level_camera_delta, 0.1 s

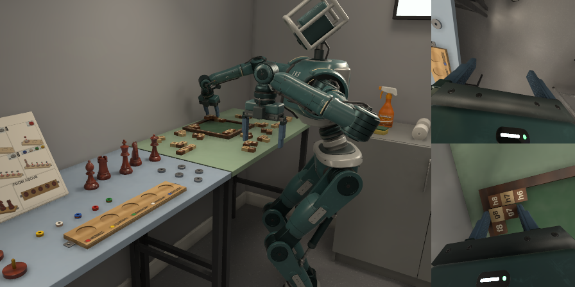R -9 515 2121, 21 92 34, 85 1 -53, 58. L 152 360 1145, 0 100 -1, 83 0 -55, 110. Base. Camera 1373, 1 31 95, 100 -2 0

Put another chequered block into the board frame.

R500504500500500500489 B500500500
